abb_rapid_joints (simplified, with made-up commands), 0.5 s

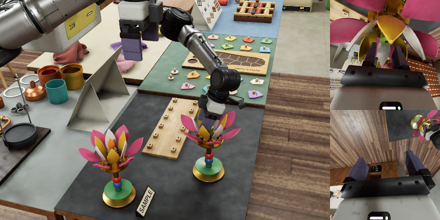R joints 111 64 -86 101 104 -110 40, 468 -389 650, 0 0 -100, 0 100 0, 94. L joints 65 -5 -85 44 88 -86 -113, 541 -72 235, -35 -11 -93, 34 -94 -1, 40. Torso joints 555. Base. Camera 761 -1086 975, -28 78 -55, 95 31 -5
T_ROB_R: MoveAbsJ [111.0,64.4,-86.2,101.2,104.0,-110.3,39.7], v10, fine, tool0;
T_ROB_R: g_MoveTo 94.0;
T_ROB_L: MoveAbsJ [65.3,-5.0,-85.1,43.6,87.5,-85.6,-113.2], v10, fine, tool0;
T_ROB_L: g_MoveTo 39.6;
Set_torso [554.7];
Set_base [0.0,0.0,0.0];

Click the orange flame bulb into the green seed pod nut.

T_ROB_R: MoveAbsJ [111.1,64.3,-86.2,101.2,104.0,-110.4,39.7], v10, fine, tool0;
T_ROB_L: MoveAbsJ [71.6,5.0,-82.2,55.9,88.2,-91.1,-110.9], v300, fine, tool0;
Set_base [0.1,0.0,0.0];
